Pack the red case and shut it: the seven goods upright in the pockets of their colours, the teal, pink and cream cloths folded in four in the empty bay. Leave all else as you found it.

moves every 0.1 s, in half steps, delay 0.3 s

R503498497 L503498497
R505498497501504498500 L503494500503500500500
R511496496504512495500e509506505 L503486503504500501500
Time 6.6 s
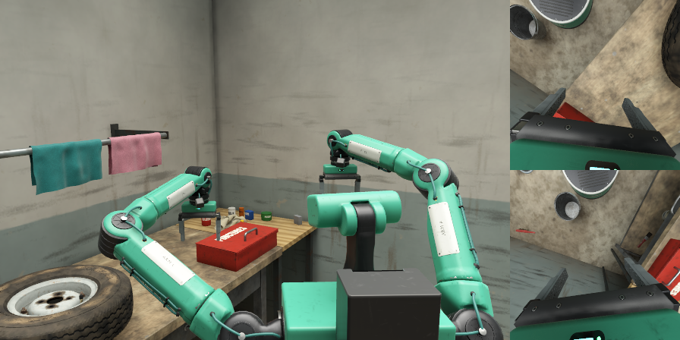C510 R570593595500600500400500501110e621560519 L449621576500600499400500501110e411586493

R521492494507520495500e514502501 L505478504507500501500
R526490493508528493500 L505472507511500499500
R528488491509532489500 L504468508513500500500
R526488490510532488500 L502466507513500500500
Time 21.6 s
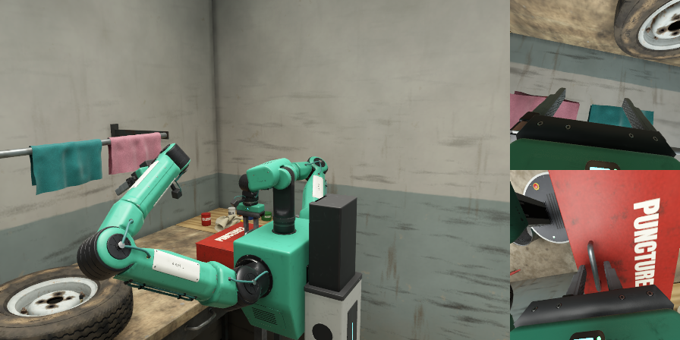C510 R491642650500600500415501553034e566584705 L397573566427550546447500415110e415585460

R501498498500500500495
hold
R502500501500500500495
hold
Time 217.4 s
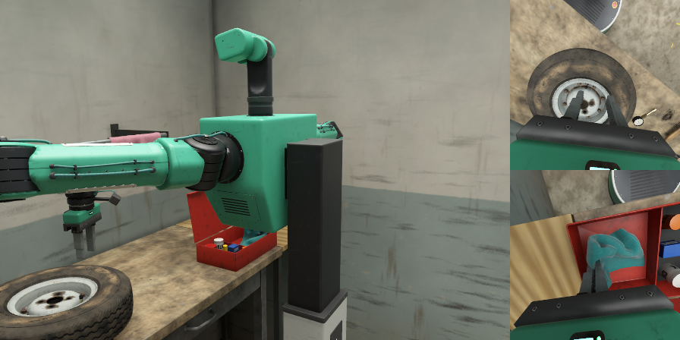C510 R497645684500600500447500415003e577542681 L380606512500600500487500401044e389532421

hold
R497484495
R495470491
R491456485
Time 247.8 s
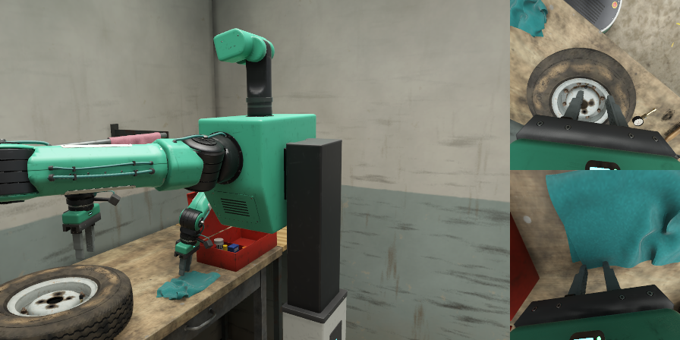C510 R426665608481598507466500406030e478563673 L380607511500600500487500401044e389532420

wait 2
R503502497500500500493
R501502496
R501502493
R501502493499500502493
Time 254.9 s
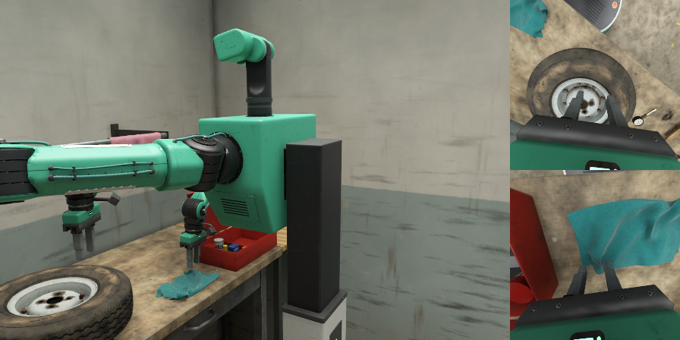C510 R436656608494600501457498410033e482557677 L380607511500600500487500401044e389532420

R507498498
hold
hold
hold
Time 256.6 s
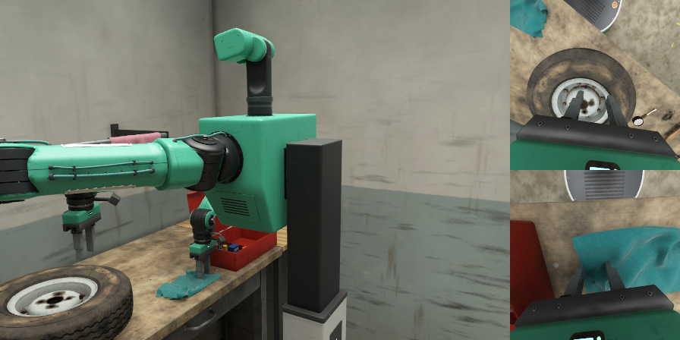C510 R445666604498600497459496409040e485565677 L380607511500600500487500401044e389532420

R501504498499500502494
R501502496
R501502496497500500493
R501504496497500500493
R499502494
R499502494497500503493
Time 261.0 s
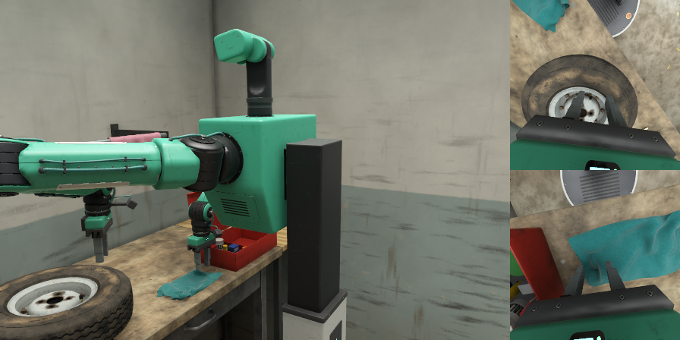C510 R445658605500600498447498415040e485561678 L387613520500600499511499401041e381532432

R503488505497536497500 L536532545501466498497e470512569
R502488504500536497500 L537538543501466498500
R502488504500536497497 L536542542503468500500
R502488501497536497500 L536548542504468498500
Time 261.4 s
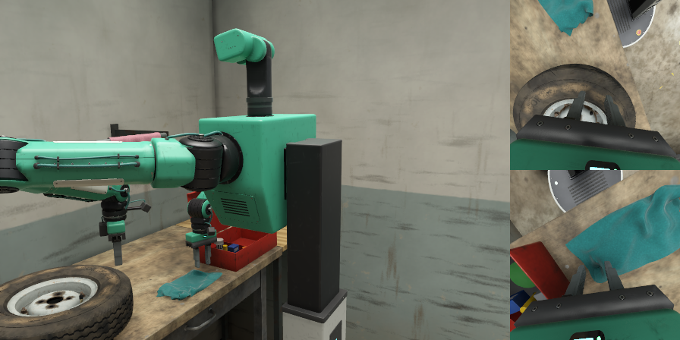C510 R445656606501600496426498433037e489562680 L395620531500600499536499407038e373533447

R503488503497536497500 L536552542505468497496
R502492504498536499500 L534554540505466497500
R502496504498536499500 L535552539504466495500
R503496503497536500500 L535552539504468495500
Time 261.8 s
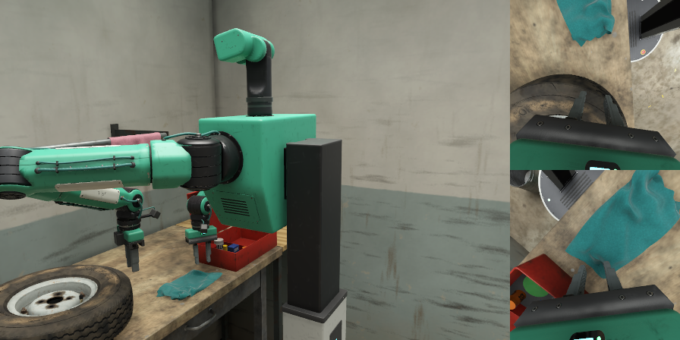C510 R445653607502600494409499459034e492563681 L403632541501600501560500420031e367539461

R503498503497536500497 L533550539505470497500e499548548
R503498503497534500500 L526540531505476497500e501536537
R502498501496536502500 L519526521504482498497
R503498500496536502500 L511512509
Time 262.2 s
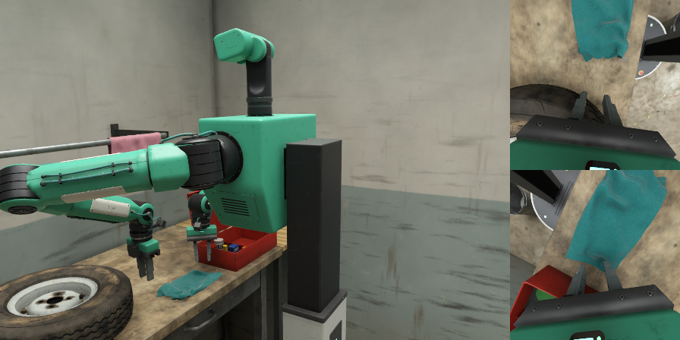C510 R445652608501600492401500486033e496565682 L410644550504600504578499438031e366551473

R503498500497536500500e513504503 L504502501500498500500
R502498501497536500500
R502500504497536500497
R503500503497536500500
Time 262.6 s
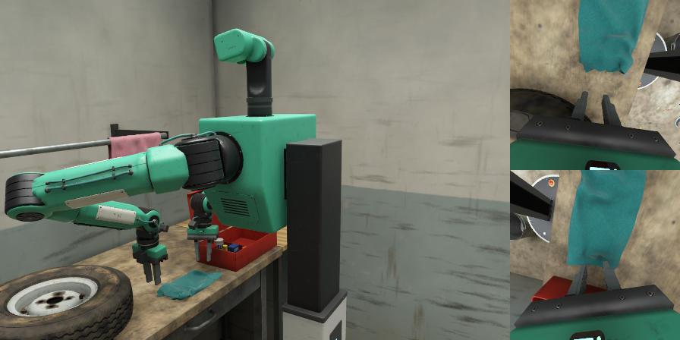C510 R445652608498599489401499513031e501567683 L414649555505600507585500447028e366557478

R502498501499534502500
R502498501499526502500
R502500501500518500500
R502498501500510500500
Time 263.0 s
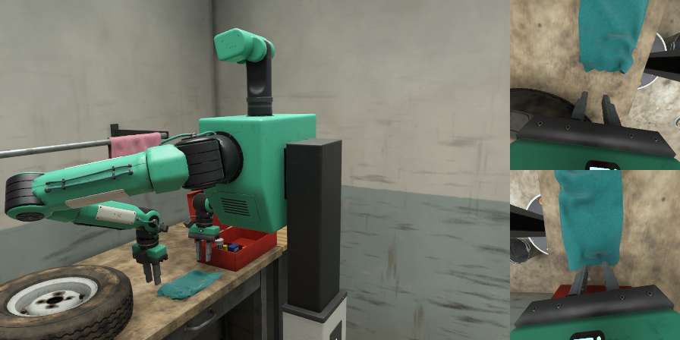C510 R445652609495599488408500540028e504569684 L413649554505600506585499447028e366557478

hold
hold
hold
hold
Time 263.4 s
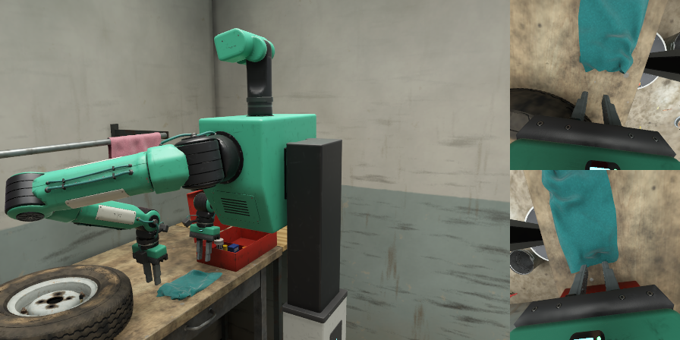C510 R446652609493599488414500550028e506570684 L413649554505600507585499447028e366557478

hold
hold
R501498496 L501500496
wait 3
R495506503496502502500 L502508507497500500500
R487514507493502505500 L503518518494500501500
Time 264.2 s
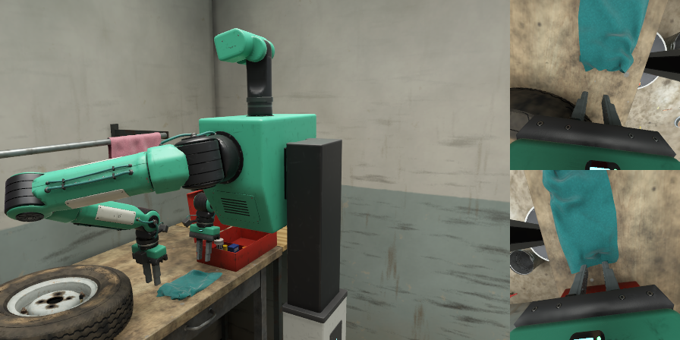C510 R445652609493599488414500550028e506570684 L413649554505600507585499447028e366557478

R478520511491502505500 L503526528492500501500
R476524511488502506503 L504532534490500500500
R473526511488504508500 L505536535489500501500
R474524513488504508500 L505534532489500501503
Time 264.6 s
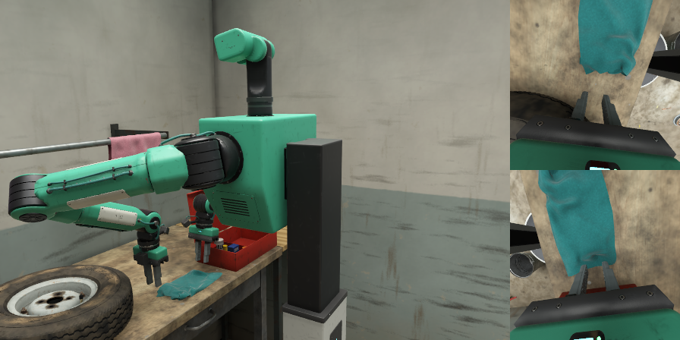C510 R443654610491598485414500551028e508571684 L413652557505600504585498447028e366558482

R484520507492502507500 L504530524492500501500
R492516504496502505500 L503526515
R497514497 L502522507499500502500
R500514497500500500500 L500518500
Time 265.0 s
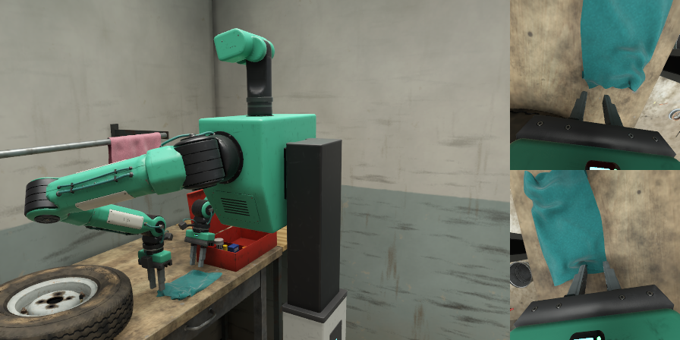C510 R437660613486596476415500553031e510574684 L414659564504600495585494447031e367563495

R501514498 L503516497
R501512498e491500498 L501516498
R501510498 L501512498
R501506498500500500497 L500508497
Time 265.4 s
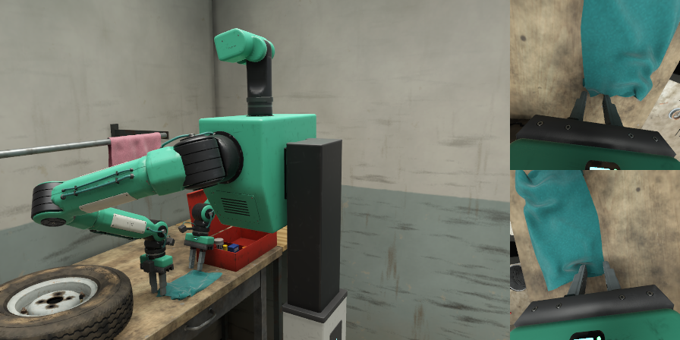C510 R436663613485596475416500554031e510576683 L414664566504600494585493447031e369566499

hold
R501502498
hold
hold
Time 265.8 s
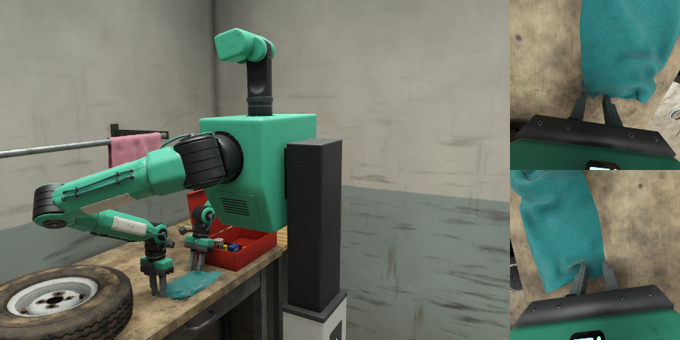C510 R437665613484596475416500554028e510576683 L414666566504600494585494447031e369568499

hold
R501502498500500500503
hold
R501502498500500500497
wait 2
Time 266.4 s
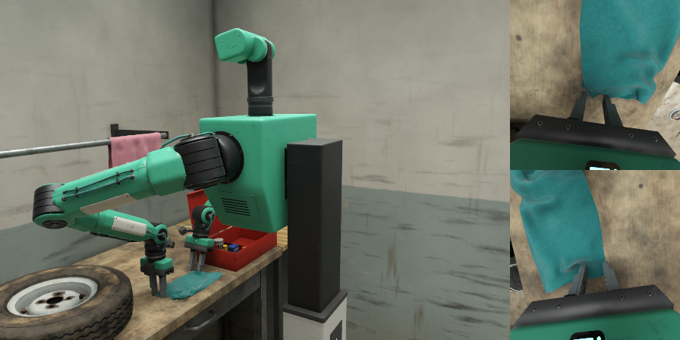C510 R436665613484596475416500554031e510576683 L414666566504600494585494447031e369568499

hold
R501502498500500500497 L504504498498500499494
R501504498500500500492 L507504498
L508502496500500500496
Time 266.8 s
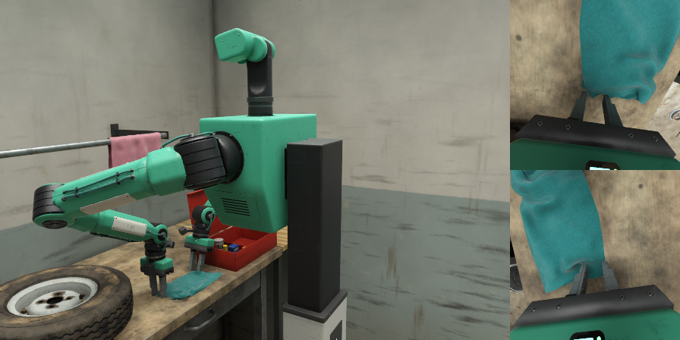C510 R436665613484596475416500554028e510576683 L414666566504600494585494447031e369568499

R503504500502500501495 L508504493500500500493
L508502493498500499494
R501504498501500498495 L508502493498500499493
L507502495
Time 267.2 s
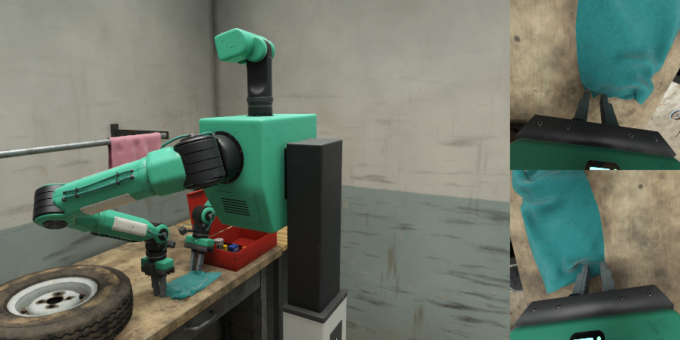C510 R436665613484595475416500554016e510576683 L415666566504600494585494447018e369568499

R500504500500500500497 L505502494500500500497
L505502494
R503504500500500500497 L507502495500500500497
L507502495
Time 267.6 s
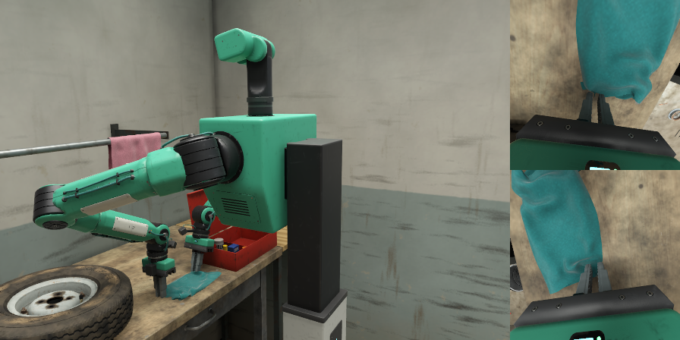C510 R436665613485596475416500554009e509576683 L416666565504600494585493447006e369569499

L507502495
hold
R503504500501500498497 L504502495500500500497
hold
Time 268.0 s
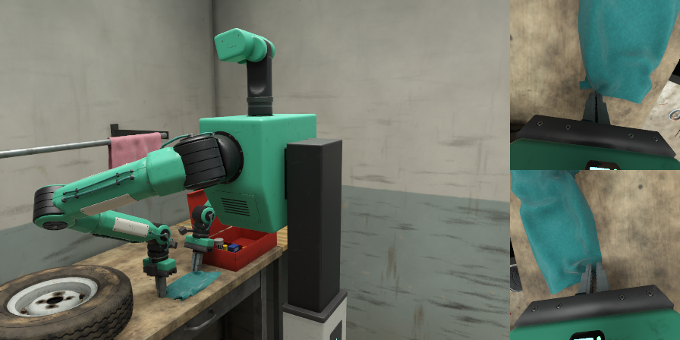C510 R436665613484595475416500554007e510576683 L417667565504600494585493447002e369569499

hold
hold
hold
R504498498 L503494497
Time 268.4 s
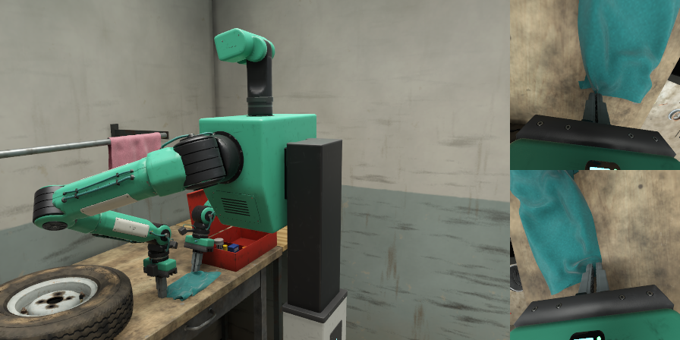C510 R436665613485596475416501554006e510576683 L417667564504600494585493447002e369569499

R505490497503500500500 L503486497502502501500
R507480495 L503478497506502502500e495484496
R508472493503500500500 L503470497506500502500
R513466490504500498500 L505464494510500500500
R513472490 L505472494510500498500
L503486497
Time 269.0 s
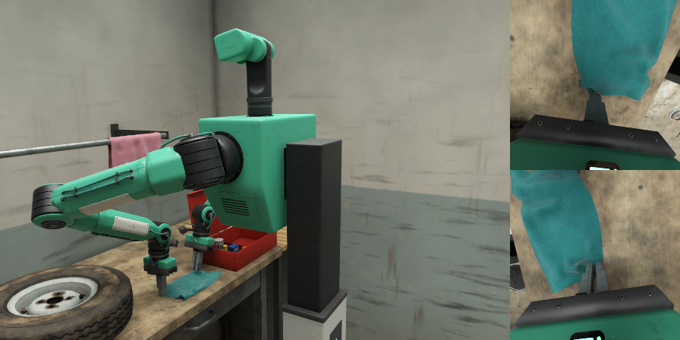C510 R437664613485596476416500553005e510575683 L417665564504600495584494447000e369567498

L501496498
hold
hold
hold
